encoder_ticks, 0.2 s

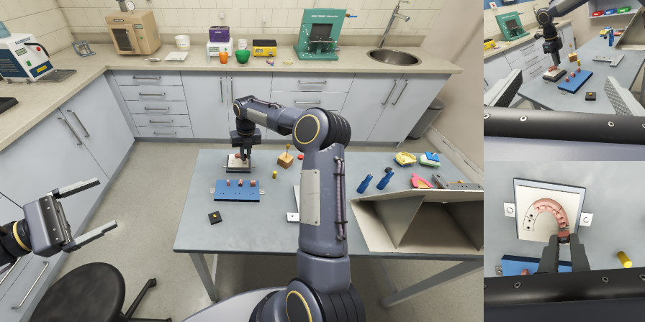R joints 8 47 11 62 -29 74 19, 602 -270 73, 0 0 -100, -20 -98 0, 14. L joints 22 12 -5 115 67 84 30, 411 169 248, 27 -96 -7, -93 -24 -29, 110. Torso joints 506. Base. Camera 49 -30 643, 66 -27 -70, -38 -93 0
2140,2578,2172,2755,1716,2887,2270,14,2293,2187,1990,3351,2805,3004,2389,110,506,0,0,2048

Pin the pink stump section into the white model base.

2140,2579,2172,2756,1716,2884,2271,0,2293,2187,1990,3351,2805,3004,2389,110,506,0,0,2048
